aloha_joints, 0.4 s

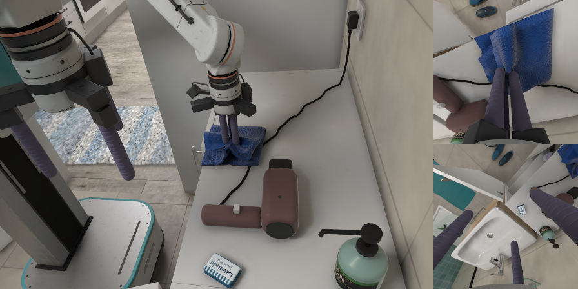R joints 152 51 38 98 -22 -108 64, 565 -348 285, 0 0 -100, 0 100 0, 116. L joints 118 -10 33 61 -7 -74 51, 692 -54 60, 0 0 -100, 14 99 0, 12. Torso joints 705. Camera 818 -636 563, -21 73 -65, 98 16 -13
[2.061, -0.171, 0.580, 1.069, -0.126, -1.284, 0.897, 0.11, 2.651, 0.888, 0.666, 1.706, -0.380, -1.877, 1.114, 1.00, 0.705]

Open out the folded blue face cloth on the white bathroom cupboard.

[2.114, -0.137, 0.580, 1.107, -0.115, -1.302, 0.886, 0.08, 2.648, 0.887, 0.666, 1.704, -0.380, -1.876, 1.112, 1.00, 0.705]
